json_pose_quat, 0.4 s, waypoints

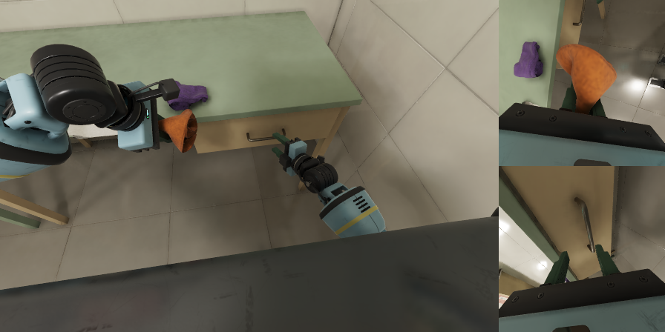R 613 -164 720, 88 38 -29, -32 2 -95, 50. L 514 128 932, 40 -21 -89, -91 0 -41, 18. Base. Head -8 58. Camera 188 -10 1280, 52 -7 -85, -14 -99 0
{"right": {"position": [0.613, -0.164, 0.720], "rotation": [0.520, -0.637, 0.487, -0.293], "gripper": 0.050}, "left": {"position": [0.514, 0.128, 0.932], "rotation": [0.072, -0.672, 0.703, -0.220], "gripper": 0.018}, "base": [0.000, 0.000, 0.000], "head": [-0.140, 1.014]}

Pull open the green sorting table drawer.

{"right": {"position": [0.626, -0.162, 0.712], "rotation": [0.524, -0.635, 0.482, -0.300]}, "left": {"rotation": [0.074, -0.669, 0.706, -0.220], "gripper": 0.009}, "head": [-0.139, 1.012]}
